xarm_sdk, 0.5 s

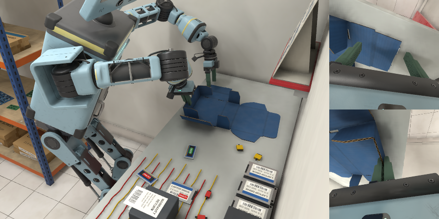R 428 124 50, 32 22 -92, -93 26 -26, 2. L 537 362 37, 14 -25 -96, 27 94 -20, 100. Base. Camera 477 -1034 806, -11 82 -57, 99 14 -1
right.set_servo_cartesian([427.7, 123.7, 50.2, -164.3, 16.8, -101.2])
right.set_gripper_position(19)
left.set_servo_cartesian([536.8, 362.3, 37.4, -168.0, 11.2, 166.2])
left.set_gripper_position(775)
base.move(0.0, 0.0, 0.0)

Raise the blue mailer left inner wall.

right.set_servo_cartesian([428.1, 124.3, 80.1, -164.6, 16.6, -101.2])
right.set_gripper_position(1)
left.set_servo_cartesian([538.5, 362.2, 36.9, -168.0, 11.2, 166.2])
base.move(0.0, -0.1, 0.0)
